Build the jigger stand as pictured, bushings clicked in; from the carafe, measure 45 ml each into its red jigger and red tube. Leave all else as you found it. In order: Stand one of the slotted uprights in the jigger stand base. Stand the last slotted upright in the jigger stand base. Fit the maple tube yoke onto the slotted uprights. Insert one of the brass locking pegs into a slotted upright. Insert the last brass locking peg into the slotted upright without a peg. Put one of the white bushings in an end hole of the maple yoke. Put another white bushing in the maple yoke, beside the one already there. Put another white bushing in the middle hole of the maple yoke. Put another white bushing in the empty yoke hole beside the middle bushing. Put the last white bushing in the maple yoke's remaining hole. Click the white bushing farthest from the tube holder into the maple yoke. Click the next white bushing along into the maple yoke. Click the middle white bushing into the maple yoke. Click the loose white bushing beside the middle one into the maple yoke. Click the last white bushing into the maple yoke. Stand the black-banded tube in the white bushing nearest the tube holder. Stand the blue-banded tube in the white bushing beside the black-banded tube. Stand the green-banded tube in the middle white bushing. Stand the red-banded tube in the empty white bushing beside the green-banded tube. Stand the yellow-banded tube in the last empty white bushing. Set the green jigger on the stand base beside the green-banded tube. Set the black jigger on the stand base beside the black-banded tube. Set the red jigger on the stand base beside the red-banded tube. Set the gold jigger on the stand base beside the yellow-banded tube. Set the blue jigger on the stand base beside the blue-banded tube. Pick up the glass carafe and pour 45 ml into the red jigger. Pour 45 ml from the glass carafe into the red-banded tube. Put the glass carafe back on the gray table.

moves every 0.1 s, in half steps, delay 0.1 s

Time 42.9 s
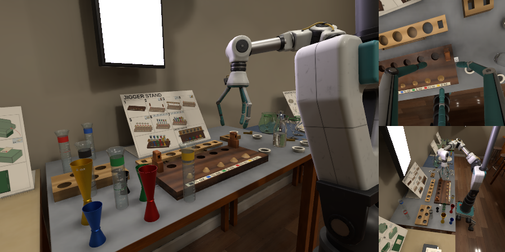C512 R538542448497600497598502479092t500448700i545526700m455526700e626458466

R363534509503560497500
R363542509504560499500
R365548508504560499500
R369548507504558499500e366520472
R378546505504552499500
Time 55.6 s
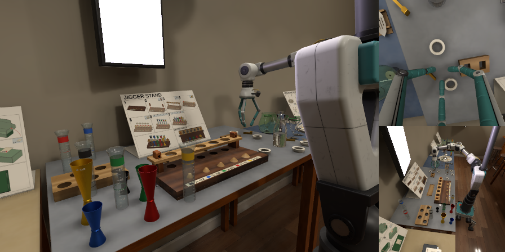C512 R580560528500600499402500518037t500475700i522512700m478513699e647475468

R547510536502534499500
R523502517502518499500
R510498505
hold
hold
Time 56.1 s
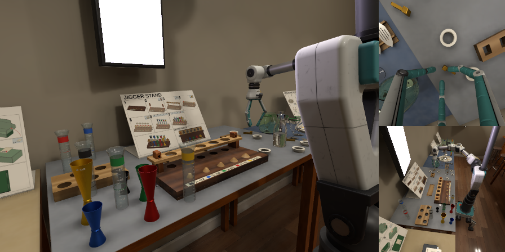C512 R589562535500600499407500537037t500475700i522512700m478513699e648478469

hold
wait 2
R496496495500494500500
R495496494500484500500
R491498489500466500500
R488498486500450500500
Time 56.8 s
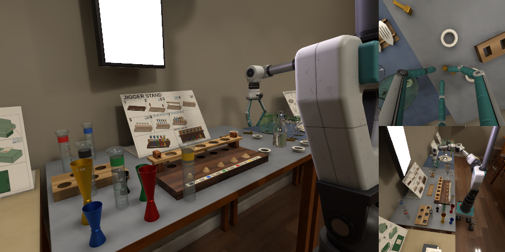C512 R588562534500600500404500529037t500475700i522512700m478513699e648478469

R486498483500434500500
R482496482500424500500
R480498480500416500500
R481498477500414500500
R481498477500414500500
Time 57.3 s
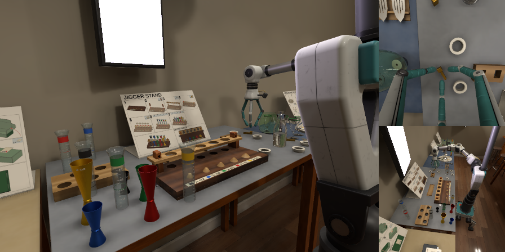C512 R584562531501600500404500473037t500475700i522512700m478513699e648479469

R481496477500416500500
R480496480500416500500e497504500
R480496480500414500500e494504502
R480496480498414501500e496504501
R480496480498414501500e497504500
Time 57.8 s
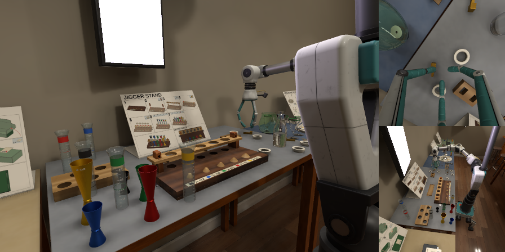C512 R580562527501600500440500420037t500475700i522512700m478513699e648479469

R480498480500414500500
R479496478501414502500
R481498477500414500500
R480498480500416500500
R480498480500416500500
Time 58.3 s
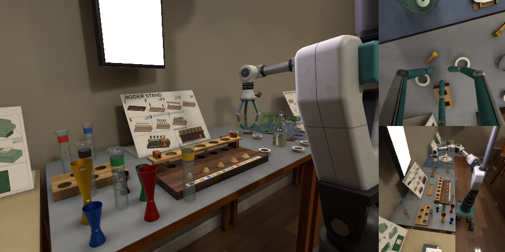C512 R576562523500600500501500400037t500475700i522512700m478513699e647479469

R479498478500416500500
R479496478500414500500
R482496479500414500500e494504502
R480496480501414502500e494502502
R480496480500414503500e494502502
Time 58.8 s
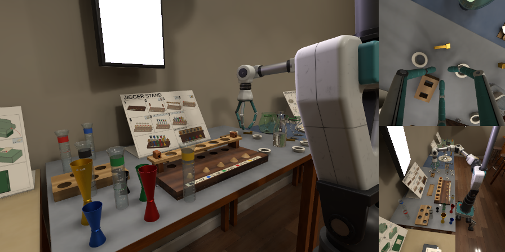C512 R572562519501600500561500421037t500475700i522512700m478513699e646480470

R479496478498414501500
R481498477500414500500
R479498478500416500500
R482496479500416500500
R483496480500422500500
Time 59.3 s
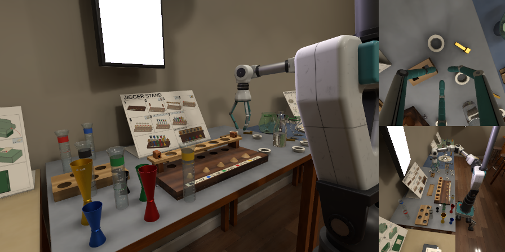C512 R568562515500600500597500474037t500475700i522512700m478513699e645481470

R486498483500432500500
R488498486500450500500
R492496491500466500500
R495496494500482500500
hold
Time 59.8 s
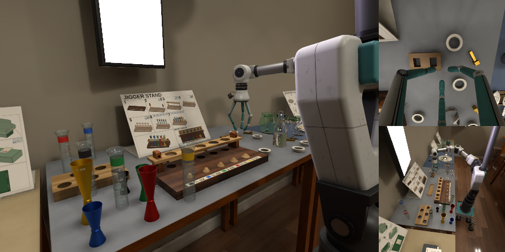C512 R565562513500600500599500511037t500475700i522512700m478513699e644482471

hold
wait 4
R502498499500508500500
R503498500500518500500
R507498505500534500500e502496499
R509496508500550500500
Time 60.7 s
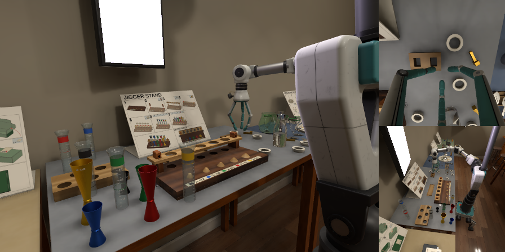C512 R566562513500600500600500505037t500475700i522512700m478513699e644481471

R513496510500566500500
R516496510500578500500
R519498513502584499500
R517498514502586499500
R517498514502586499500
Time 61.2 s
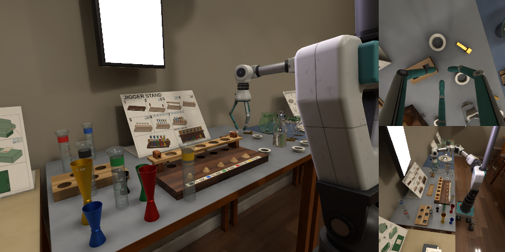C512 R569562516500600500589500454037t500475700i522512700m478513699e645481470

R517498514500586500500e506498498
R517498514500586500500e506498498
R516496513500586500500e502494499
R516496513502586499500
R517496514502586499500
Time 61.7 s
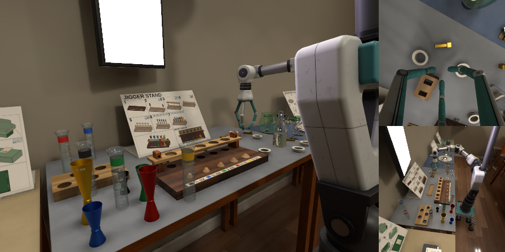C512 R573562520500600500542500409037t500475700i522512700m478513699e647479469

R519498513500586500500
R519498513500586500500
R519498513500586500500
R517496514502586499500
R517496514502586499500
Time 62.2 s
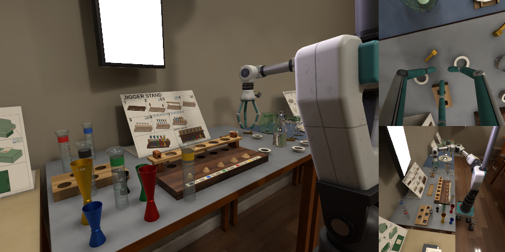C512 R577562523500600500478500403037t500475700i522512700m478513699e648479469

R517498514500584500500
R518498511500584500500e498498501
R518498511500586500500e498498501
R516496513500586500500e496494501
R517496514500586500500e497502503
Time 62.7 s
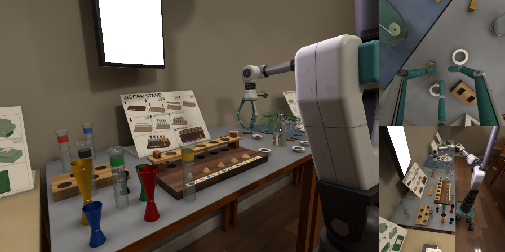C512 R581562527500600500423500436037t500475700i522512700m478513699e649478469

R517496514500586500500e498502501
R519498513500586500500e500506503
R517496514500586500500e498502501
R516496513502584499500
R515494511502578499500
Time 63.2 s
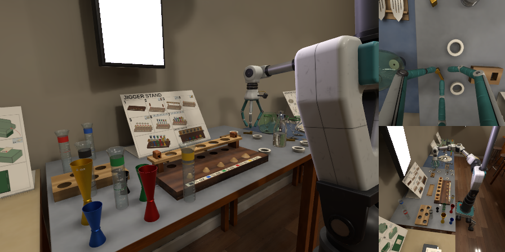C512 R585562531500600500400500496037t500475700i522512700m478513699e649477468

R515498508502568499500
R509500508500552500500
R507498505500536500500
R503496500500520500500
hold
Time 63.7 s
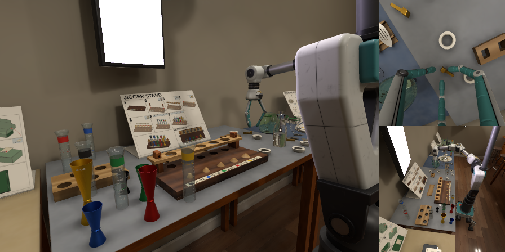C512 R588562533500600500408500538037t500475700i522512700m478513699e649478468

hold
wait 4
R500504497
R500514497
R500528497500498500500
R500540497
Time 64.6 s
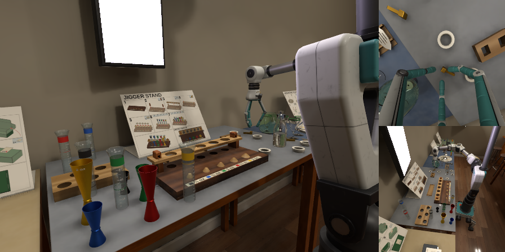C512 R588564533500600500408500540037t500475700i522512700m478513699e649479469

R499542496
R499540496
R499528496
R500516497
hold
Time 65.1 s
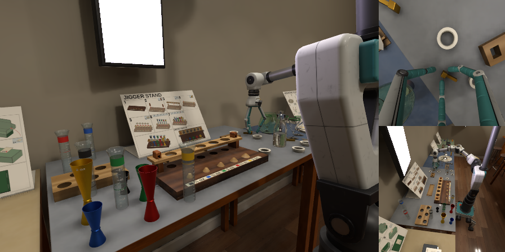C512 R588572533500600500408500539037t500475700i522512700m478513699e649482469

hold
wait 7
Rt500505501i494496500m505497501
hold
Rt500506501i494496500m505497501
Rt500507500i493496500m507496500
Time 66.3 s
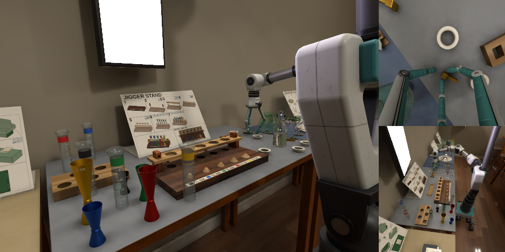C512 R588573533500600500408500539027t500479701i516509700m483510700e649482469

Rt500508499i494497499m507496499
Rt500509499i495498500
Ri494498499m507496499
Ri491497498m509496498
Ri489497498m510496498
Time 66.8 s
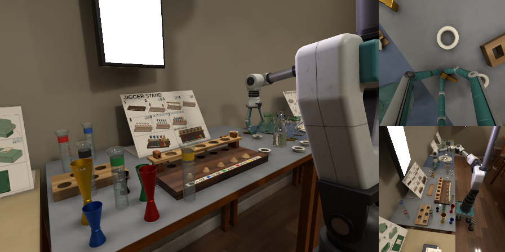C512 R588573533500600500408500539012t500491700i512506700m487506700e649482469

Ri488498497m512497497
Ri487499496m514498496
Ri487501496m514500496
hold
R500494497
R499484496
R499472496
R499456496
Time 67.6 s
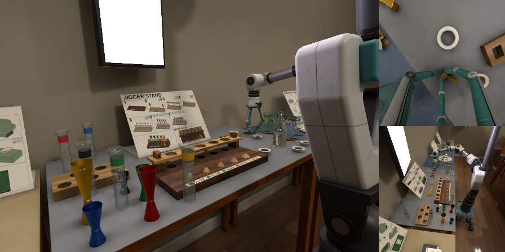C512 R588572533500600500408500539011t500491700i512507701m488506701e649482469

R500446497
R500446497
R500456497
R500472497
hold
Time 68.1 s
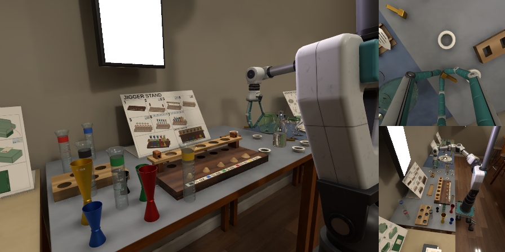C512 R588562533500600500408500539011t500491700i512507701m488507701e650478468

hold
hold
hold
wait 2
B496499500
B485497501
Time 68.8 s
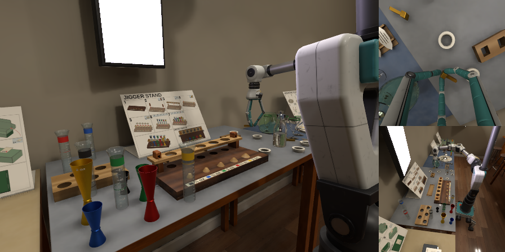C512 R588562533500600500408500539011t500491700i512507701m488507701e650478468

B474495503
B472495503
B482497501
hold
hold
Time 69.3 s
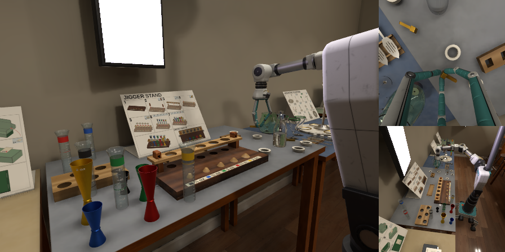C512 R594562525500600500408500539011t500491700i512507701m488507701e656478460

R495496497
hold
hold
hold
hold
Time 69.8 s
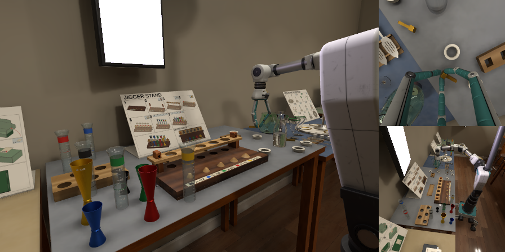C512 R593562525500600500408500539011t500491700i512507701m488507701e656478460

hold
R495496491500492500500
R489494483500482500500
R476490468500466500500
R465484456500450500500
R454482442500434500500
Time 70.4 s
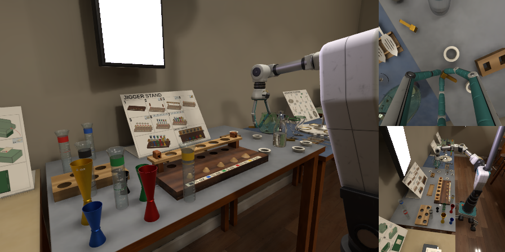C512 R591561522500600500404500526011t500491700i512507701m488507701e656477460

R447480435500424500500
R443478430500418500500
R441476427498416501500
R441476427498416501500e484490503
R441478427498416501500e481488503
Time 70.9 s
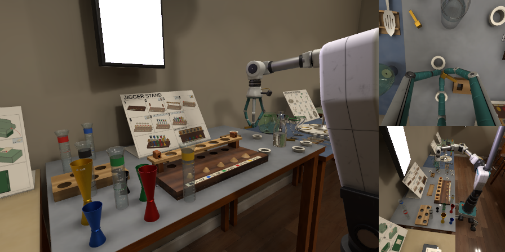C512 R579557508500600500405500468011t500491700i512507701m488506701e654475460

R442478428500416500500
R441480427498414501500
R441478427498414501500
R442480428498416501500
R442478428501416502500
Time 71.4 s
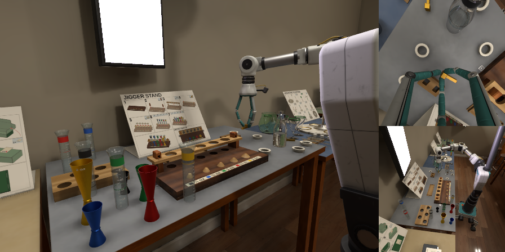C512 R566553492500600499444499417011t500491700i512507701m488506701e649473461

R442480428501416502500
R441478427500414500500e463490503
R441480427498414501500e460490505
R441478427498416501500
R442480428498416501500
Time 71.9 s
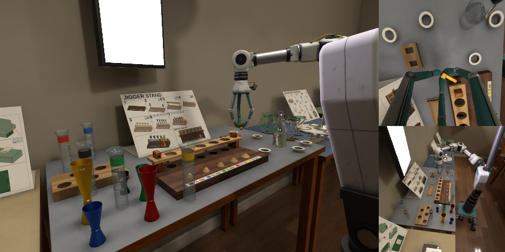C512 R554549477500600500506500400011t500491700i512507701m488506701e640470462

R442480428500416500500
R441480430500414500500
R441480430501416502500
R442482428500416503500
R442486428500416503500e445496500
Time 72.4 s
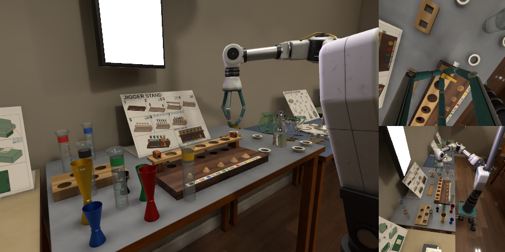C512 R541545462500600500564500424011t500491700i512507701m488506701e629469462

R441488427500414500500
R441492427500414500500
R441494427500414500500
R442498428500416503500
R442498428500416503500
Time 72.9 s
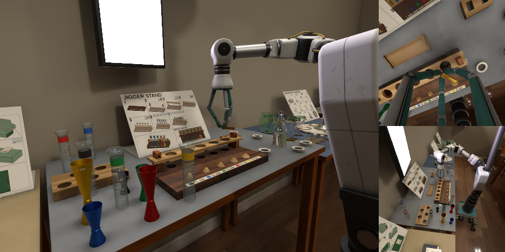C512 R528543446500600500598500479011t500491700i512507701m488506701e614469461

R442498428501416502500
R442498428500416500500
R442498428500416500500e430506483
R442496428498416501500e434504480
R442496428500414503500
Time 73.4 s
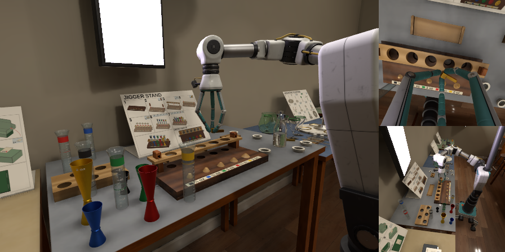C512 R515543431500600500591500541011t500491700i512507701m488506701e598470458

R441498427501414502500
R441500430501414502500
R441498427500416500500
R442498428500416500500
R442496428501416502500
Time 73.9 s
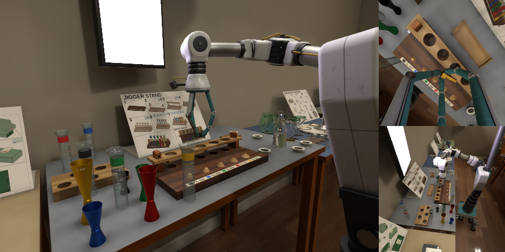C512 R502543416500600499547500588011t500491700i512507701m488506701e582473451

R442498428500414503500
R442498428500414503500
R442498428500414500500
R442500428501416502500
R446506433501422502500
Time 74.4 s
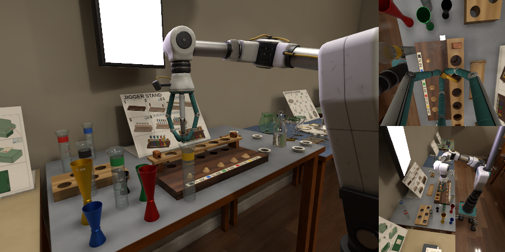C512 R490543401500600499484501599011t500491700i512507701m488506701e567475441

R451516439501430502500
R463528453500446500500
R473534465500460500500
R486526480
R495512491500490503500
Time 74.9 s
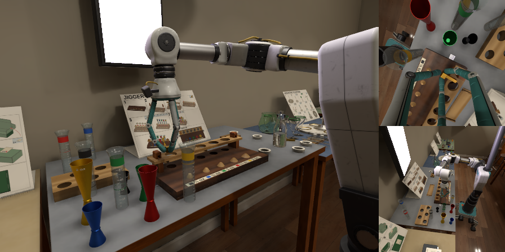C512 R481548390500600500443500582011t500491700i512507701m488506701e558480434

hold
hold
hold
hold
hold
hold
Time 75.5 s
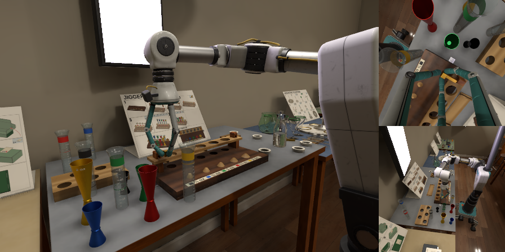C512 R480549390499600500441500581011t500491700i512507701m488506701e558480434

R502500499
hold
R502500499502500499500
hold
hold
R500510497
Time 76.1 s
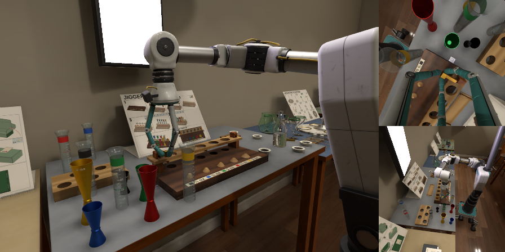C512 R480550390500600500441500581011t500491700i512507701m488506701e558480434

R500520497
R500526497
R499522498
R500514500
R502508499
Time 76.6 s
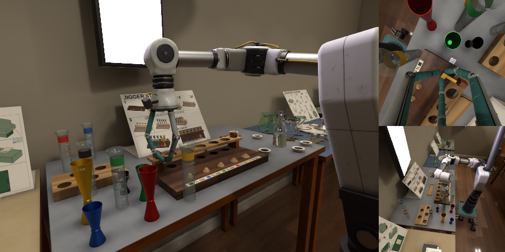C512 R480554390500600500441500581011t500491700i512507701m488506701e558482434

hold
hold
R500500497
hold
hold
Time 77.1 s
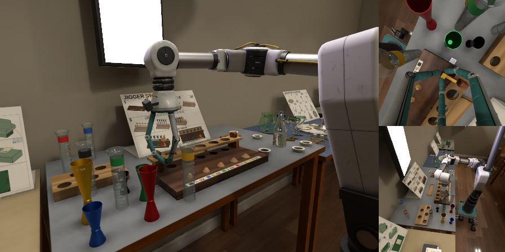C512 R480555390500600500441500581011t500491700i512507701m488506701e558483434

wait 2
R499496498500498500500
R499498498500494500500
R498498501500492500500
R497498503
R495498507500496500500
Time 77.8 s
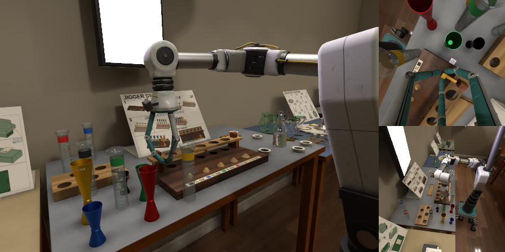C512 R480555390500600500438500579011t500491700i512507701m488506701e558483434

R494498508
R492498509
R492498509
R494498508
R494498508
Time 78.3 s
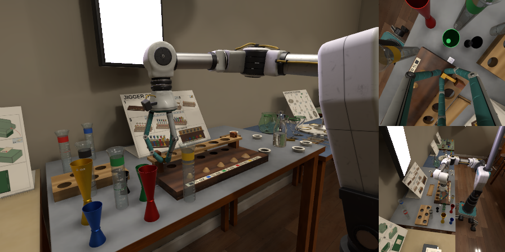C512 R478555392500600500438500578011t500491700i512507701m488506701e557483434

R494498508
R492498509
R492498509
R492498509
R492498506
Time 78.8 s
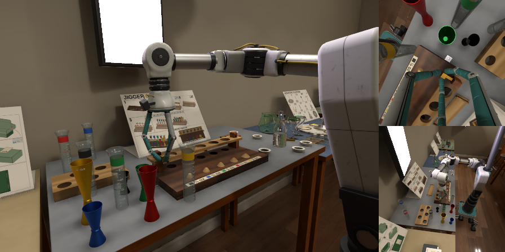C512 R477555395500600500437500578011t500491700i512507701m488506701e557483434

R492498506
R494498508
R492498509
R492498509
R492498509
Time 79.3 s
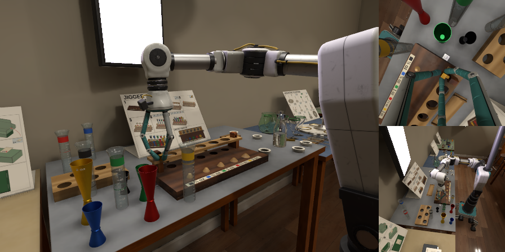C512 R475555397500600500437500578011t500491700i512507701m488506701e557484433

R494498508
R495498507
hold
hold
hold
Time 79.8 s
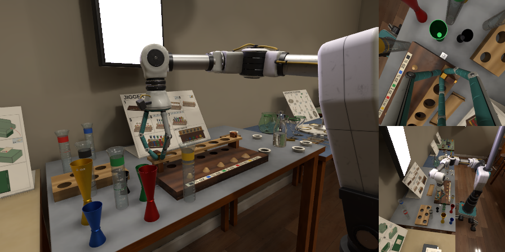C512 R474555399500600500437500578011t500491700i512507701m488506701e556484433

Ri498499499m502499499
R500496500i499500500m501500500
R500490497t500499500i500501500m500501500
R503480497t500498500i500501500m500501500
R510464497500504500500t500497500i501502500m499502500
R519448504500508500500t500497500i502502500m498502500
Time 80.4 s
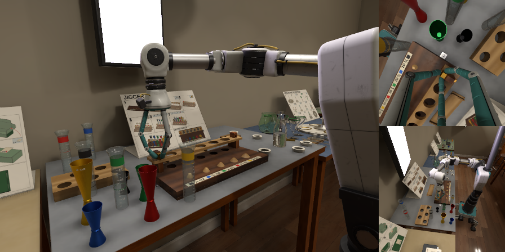C512 R474553399500600500438500578015t500490700i514507701m486507701e557482433

R540440519500520500500t500494500i504503499m496503499
R564440538500532500500t500489500i507504499m493504499
R592450559500548500500t500488500i508505499m492505499e585468570
R613462575499560498500i504503499m495503499e607470580
R626472584499568498500
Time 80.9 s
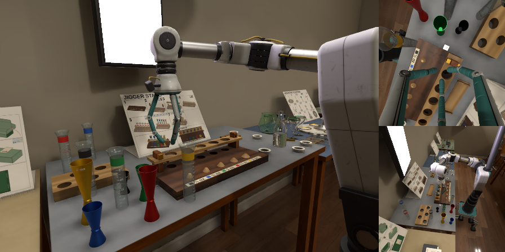C512 R486542406499600500456499590037t500476700i522513700m478512700e571475444

R630474586499570498500
R630476586500570497500
R630476586500570497500
R629476587500570497500
R629476587500572497500
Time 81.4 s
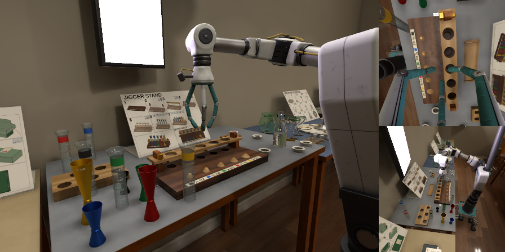C512 R514537426499600500508500600038t500475700i522513699m478513699e601472459

R628476586500572497500e643492526
R629478585499570498500e648494517
R629480585499570498500e646498508
R629484585500570497500e643506499
R629488587500572497500e638510493
